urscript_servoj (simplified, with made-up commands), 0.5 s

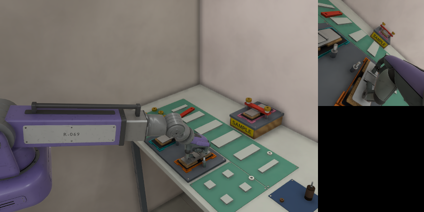R joints 5 77 52 16 -43 -26, 670 -6 29, -1 0 -100, 97 22 -1, 10, tips 17 26 105, 18 68 105, 7 33 70, -8 29 64, -17 31 56. Torso joints 703. Base. Camera 287 -789 766, 26 83 -50, 94 -34 -7
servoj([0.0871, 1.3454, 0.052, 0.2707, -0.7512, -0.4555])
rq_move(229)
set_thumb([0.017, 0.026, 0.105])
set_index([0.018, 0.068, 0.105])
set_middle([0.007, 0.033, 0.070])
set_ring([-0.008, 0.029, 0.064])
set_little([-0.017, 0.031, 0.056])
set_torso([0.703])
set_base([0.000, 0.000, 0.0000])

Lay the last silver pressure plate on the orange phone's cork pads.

servoj([0.0869, 1.3444, 0.052, 0.2700, -0.7505, -0.4552])
rq_move(213)
set_thumb([0.017, 0.021, 0.105])
set_index([0.017, 0.073, 0.105])
set_little([-0.017, 0.031, 0.057])
